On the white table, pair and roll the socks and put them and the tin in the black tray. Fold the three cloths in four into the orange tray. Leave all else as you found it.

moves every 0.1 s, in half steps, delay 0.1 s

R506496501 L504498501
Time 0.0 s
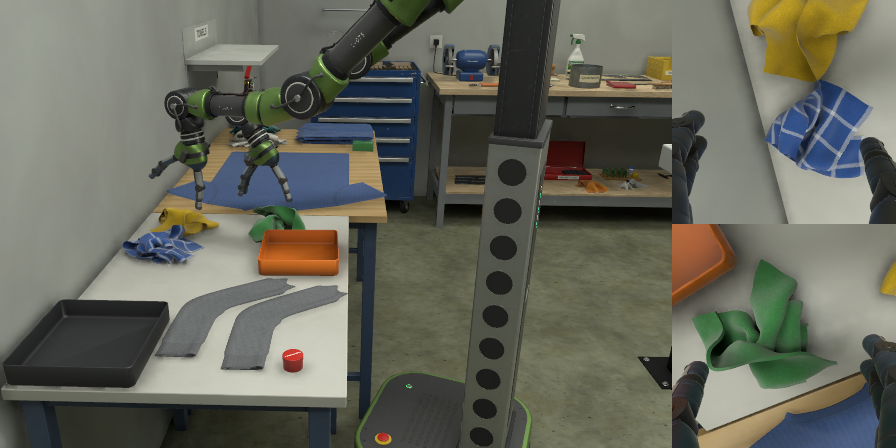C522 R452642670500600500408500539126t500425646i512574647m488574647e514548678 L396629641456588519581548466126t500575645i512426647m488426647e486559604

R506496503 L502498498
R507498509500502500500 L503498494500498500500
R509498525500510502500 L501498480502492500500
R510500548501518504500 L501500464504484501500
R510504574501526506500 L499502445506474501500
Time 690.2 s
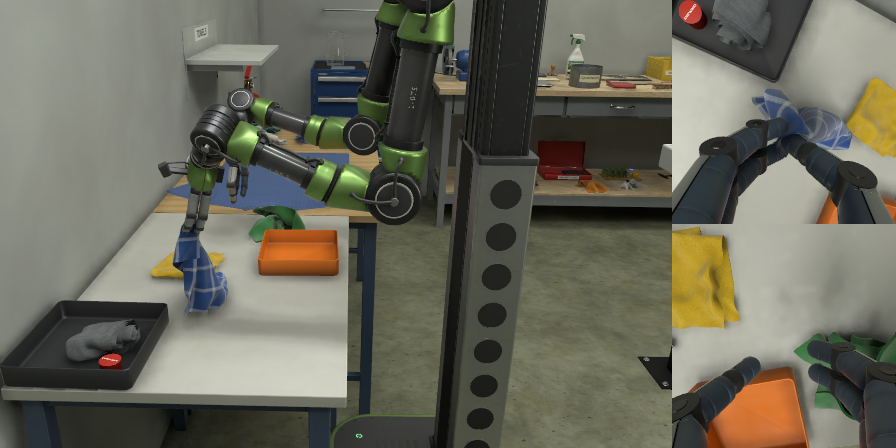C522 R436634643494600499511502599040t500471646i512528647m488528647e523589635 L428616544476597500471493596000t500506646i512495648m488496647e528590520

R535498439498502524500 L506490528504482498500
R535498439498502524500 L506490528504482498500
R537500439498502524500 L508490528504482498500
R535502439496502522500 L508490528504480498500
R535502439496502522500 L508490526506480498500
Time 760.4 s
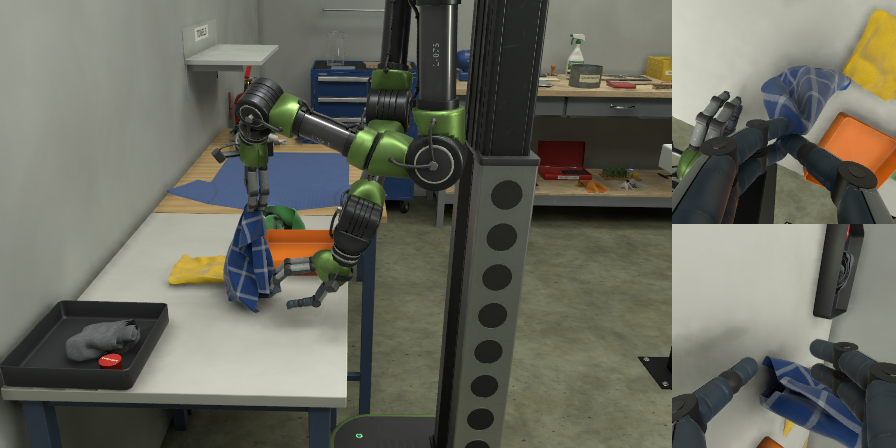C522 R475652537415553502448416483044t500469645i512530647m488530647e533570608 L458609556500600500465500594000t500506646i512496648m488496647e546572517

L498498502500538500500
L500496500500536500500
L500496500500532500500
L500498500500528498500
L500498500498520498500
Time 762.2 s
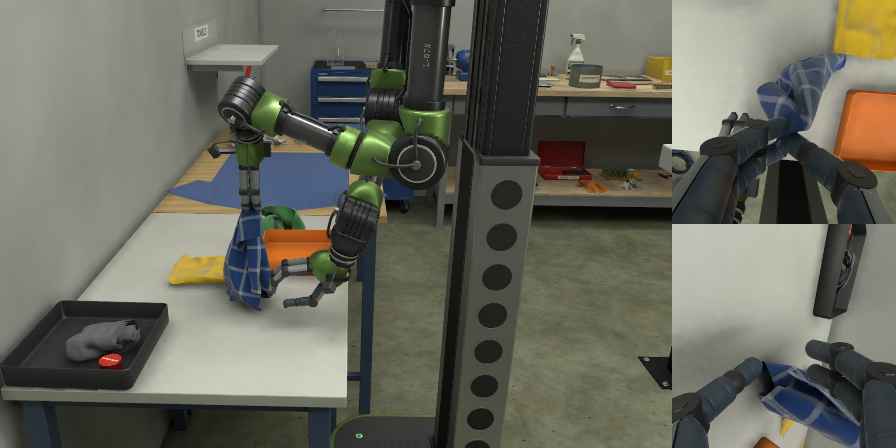C522 R472652537415553504448417480036t500473645i512526646m488526646e531569605 L457609556500600500501500600000t500506646i512496648m488496647e539573519

R450510507526500502500t500500501i500500501m500500501
R448510513524500502500t500496501i500503501m500503501
R454508521518502502500 L502498502
R466506529
R479504534506500500500
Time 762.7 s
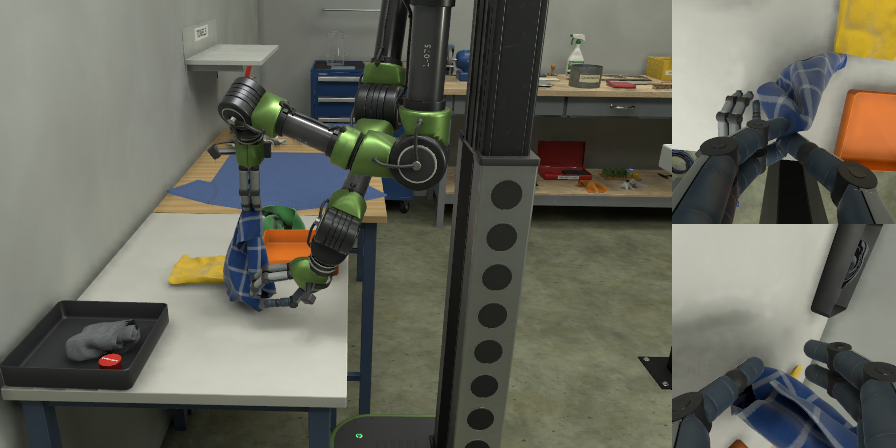C522 R462655540414550512449421468035t500473645i512526647m488526647e526565595 L457609556500600500501500600000t500506646i512496648m488496647e539573519

R491502538
R499500536
R503498532
R502498528
R502500520
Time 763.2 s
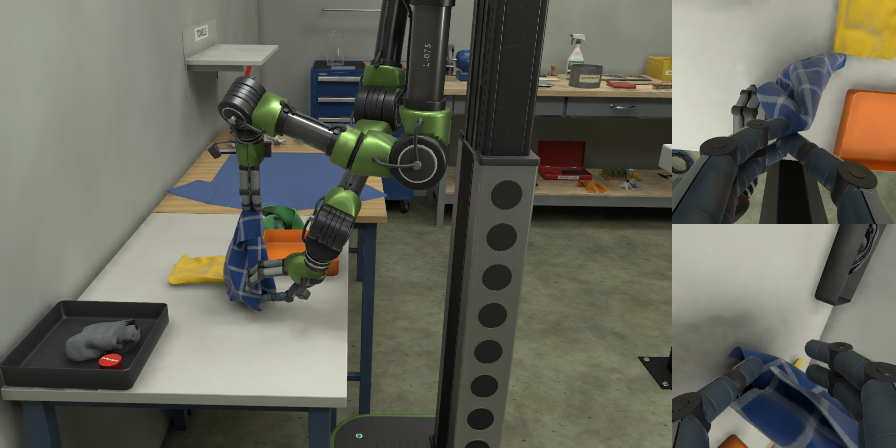C522 R460655546415550513448421466036t500473645i512526647m488526647e527567601 L458609556500600500501500600000t500506646i512496648m488496647e539573519

R502500512
hold
hold
hold
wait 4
R498490502500502502500t500503500i500496500m500497500
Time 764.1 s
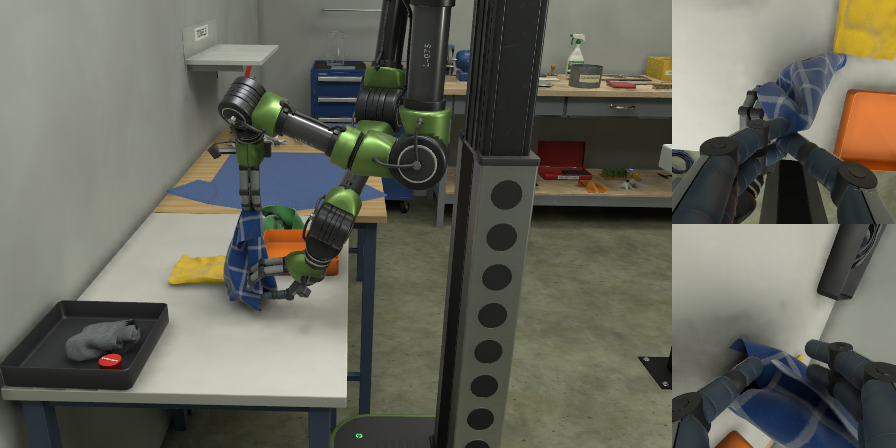C522 R460655548415550513449421466036t500473645i512526647m488526647e527568603 L457609556500600500501500600000t500506646i512496648m488496647e539573519

R496482504t500504500i500495500m500495500
R496480506t500504500i500495500m500495500
R498482506t500504500i500495500m500495500
Rt500504500i500495500m500495500
R502496504t500504500i500495500m500495500
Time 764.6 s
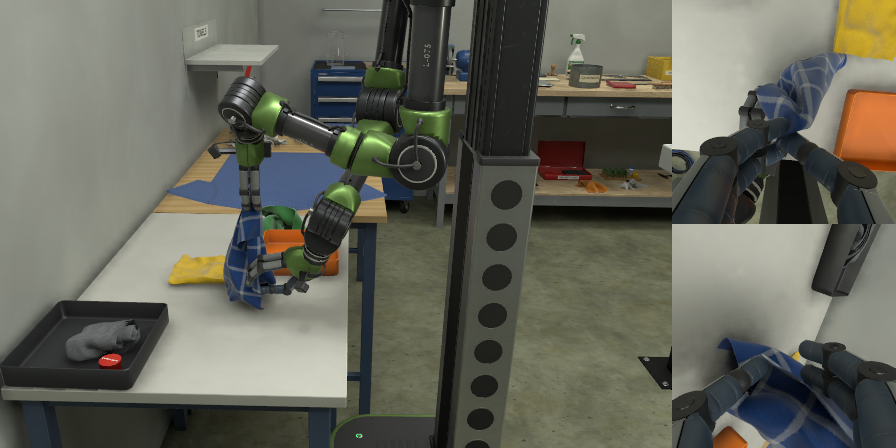C522 R459652549414550513449421467024t500478645i512519647m488520647e528569605 L457609556500600500501500600000t500506646i512496648m488496647e539573519

R504502504t500504500i500495500m500495500
R504504504t500504500i500495500m500495500
R504504504t500504500i500495500m500495500
R504504504t500504500i500494500m500495500
Rt500504500i500494500m500495500
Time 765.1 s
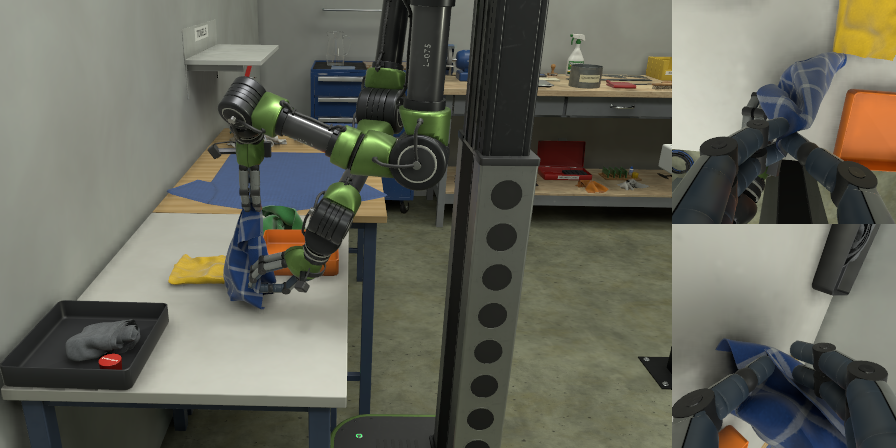C522 R460653549414550514449421467011t500484645i512512647m488513647e528569606 L457609556500600500501500600000t500506646i512496648m488496647e539573519

R504502502t500504500i500494500m500495500
Rt500504501i500494500m500495500
Rt500504501i500494500m500495500
Rt500505500i500494500m500494500
Rt500506500i500494500m500494500
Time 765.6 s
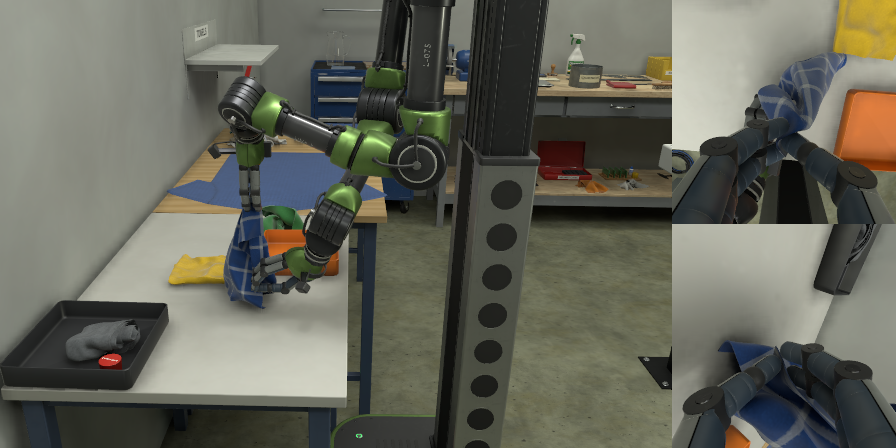C522 R460653550414550514449421467000t500489646i512505647m488507647e528569605 L457609556500600500501500600000t500506646i512496648m488496647e539573519

Rt500507499m500494499
Rt500505499i500496499m500494499
Rt500511495i500490496m500490496
Rt500519490i500484492m500484492
Rt500524486i500480489m500479489
hold
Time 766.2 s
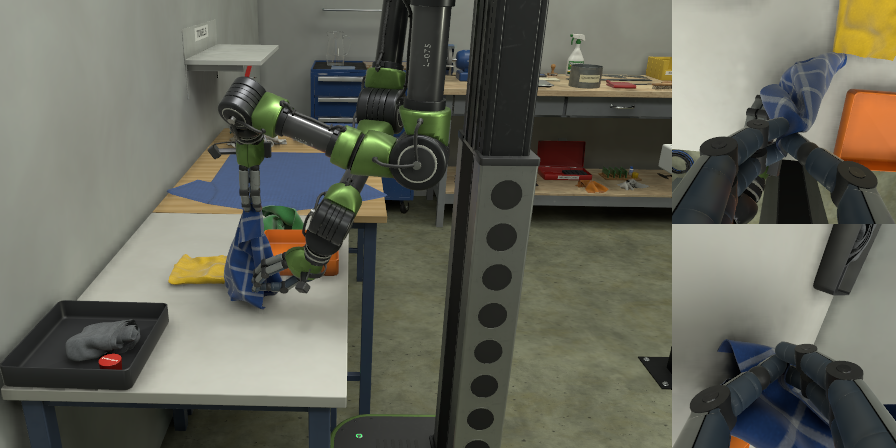C522 R460653550414550514449421467000t500495645i512500647m488504647e528569605 L457609556500600500501500600000t500506646i512496648m488496647e539573519

hold
Rt500519489
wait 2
R504500502
R506498502500498500500
R512494502502494500500 L500498502500496500500
R520490504502488500500 L500500502500492500500
R528488504504482500500 L498500502500490502500
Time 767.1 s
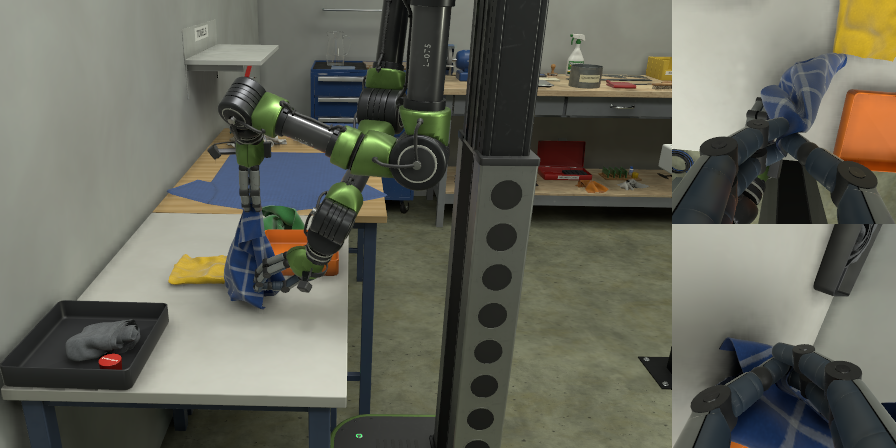C522 R461653550414550512449421465000t500496644i512499646m488503647e529569606 L457609556500600500500500600000t500506646i512496648m488496647e539573519

R532486505506480500500 L498502500500488502500
R534484507510478498500 L498502502500488502500
R532482511512476498500 L496502502500488500500
R530482518516476498500 L494502502500490500500
R526484524520474498500 L492502502500490500500
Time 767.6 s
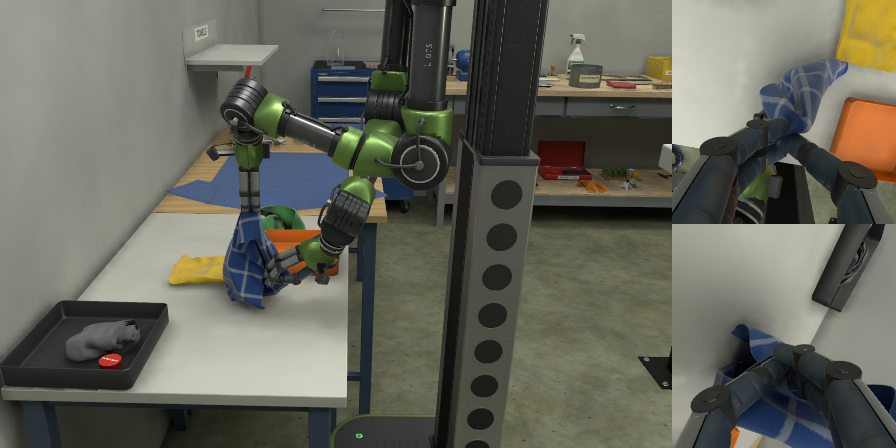C522 R468649551414551502455424453000t500496644i512499646m488503647e533571615 L456610556500600500492500600000t500506646i512496648m488496647e540573519

R524484528522474496500 L492502502500490500500
R522482530524474496500 L492502502500490500500
R523482532524474496500 L490502502500492500500
R523482532524474498500 L490502502500492502500
R519480532524474498500 L490500502500492502500
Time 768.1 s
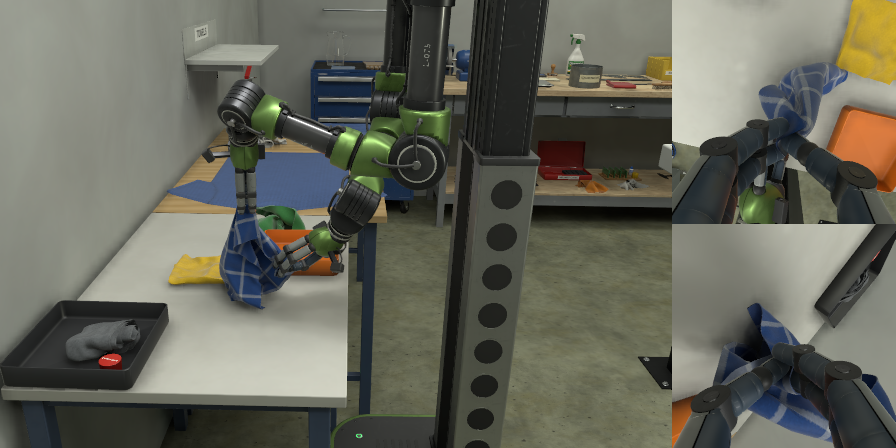C522 R472646556416554494464435433000t500496644i512499646m488503647e536573624 L454610556500600500485500599000t500506646i512496648m488496647e539573519

R517478534526474496500 L490500504500492502500
R511476540528474496500 L490500504500492500500
R507474542530474496500 L490500504500494500500
R501472544532474495500 L490498504500494500500
R501470546534474495500 L490498504
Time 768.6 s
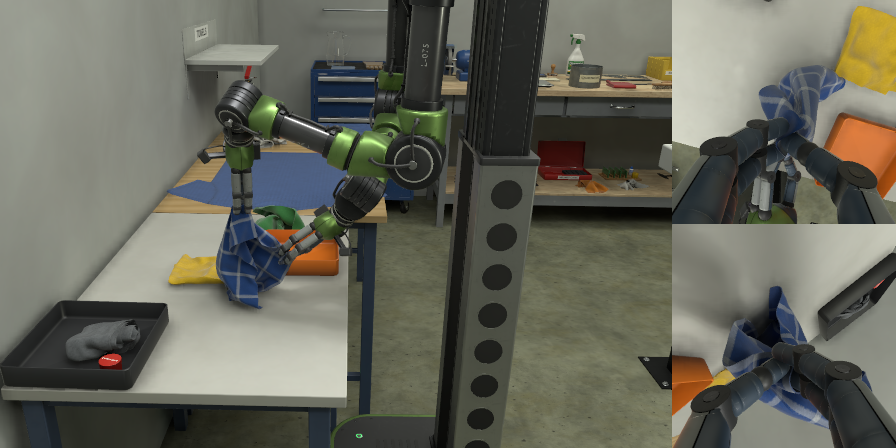C522 R475641565420559488478454414000t500496644i512499646m488503647e540573635 L451611557500600500479500598000t500506646i512496648m488496647e537573520

R499468546534474495500 L490498504500494500500
R499468546532472495500 L490498504
R497468546532472495500 L490498504500494500500
R497468546532474495500 L490498504500496502500
R491466548532474493500 L488496504500496502500
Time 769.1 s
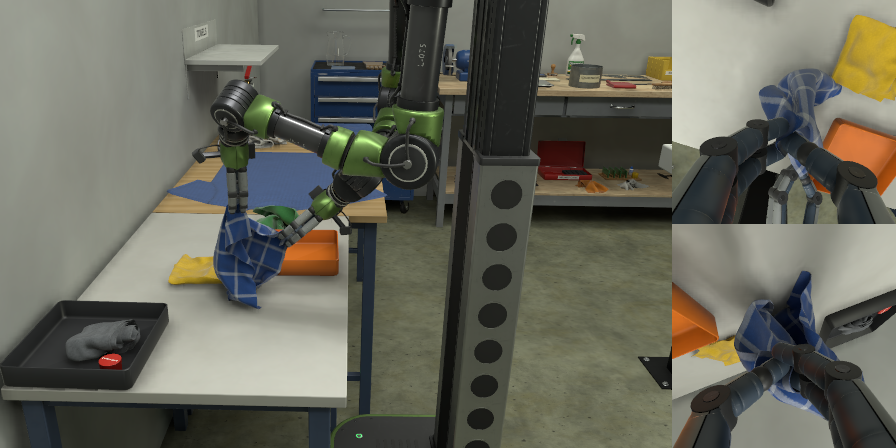C522 R474635574425565487494474404000t500496644i512499646m488503647e542572642 L449610558500600500476500597000t500506646i512496648m488496647e535573520

R485464548532474491500 L488494506500496504500
R479460550530474492500 L488492508500496506500
R475458552530476490500 L490492508500496506500
R473456552530476490500 L490490508500498506500
R471456552530476490500 L490490508500498506500
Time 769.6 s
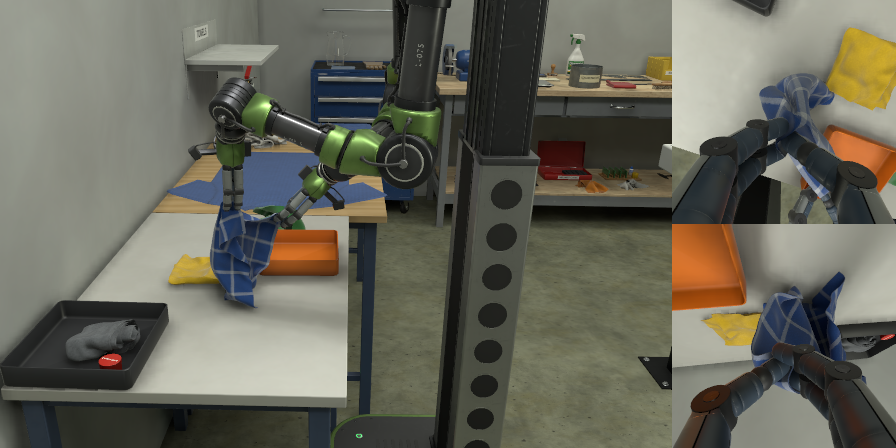C522 R469626586433574489514498401000t500496644i512499646m488503647e548570649 L445609559496600500473499596000t500506646i512496648m488496647e533573521

R469456553530476490500 L490490508500498508500
R469458551530476488500 L490490508502498508500
R469460549528476488500 L490490508502498508500
R467460547526478488500 L490490510500498506500
R463464543522480486500 L492492512500498506500
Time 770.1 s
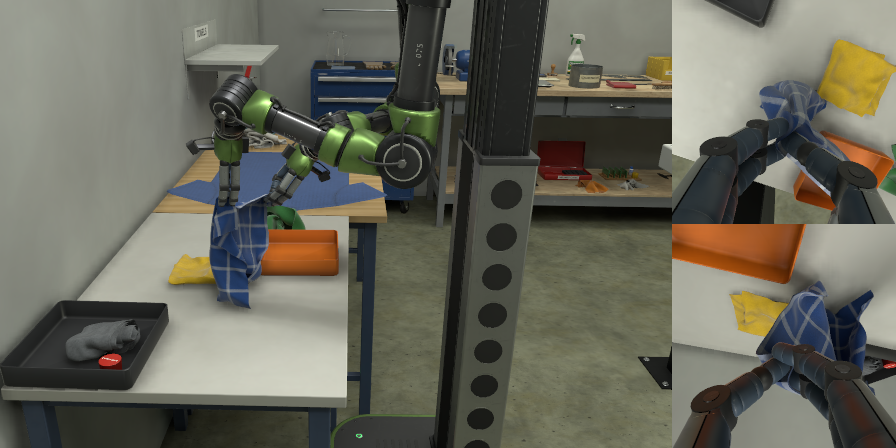C522 R463619595442581493530514406000t500496644i512499646m488503647e553569650 L443608561492600500472497596000t500506646i512496648m488496647e533573521

R459466539520482484500 L494492512500498508500
R455470535516482484500m500482490 L496494512500500508500
R455472533514484484500 L498494512500500508500
R455472533514484484500 L498494512500500508500
R455472533514484484500 L498494514500500508500
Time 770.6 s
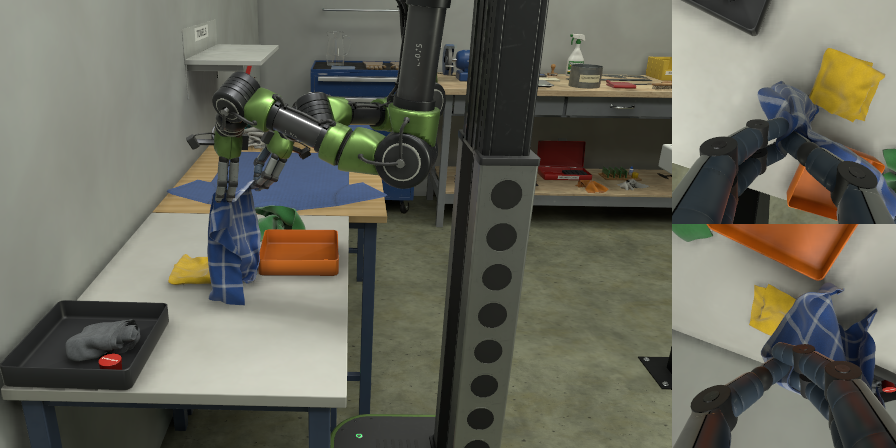C522 R453612604454589497547521414000t500496644i512499646m488503647e555570643 L441606564486599500471496596000t500506646i512496648m488496647e533573521

R459474531512486486500 L498496512500500508500
R464480527510488488500 L498496510
R476484518508492492500
R486490510506496494500 L500498502500500502500
hold
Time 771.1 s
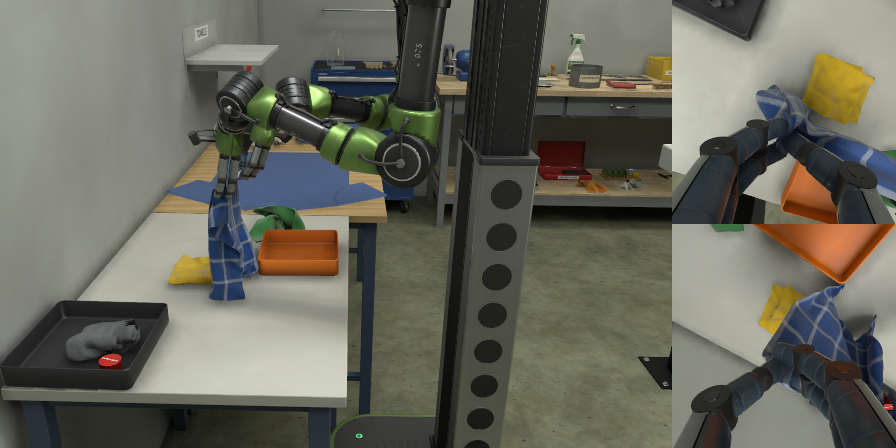C522 R445608609462593500556523420000t500497644i512499646m488504647e551572637 L440605567483598501471494596000t500506646i512495648m488496647e534573521

hold
R504500502
hold
hold
hold
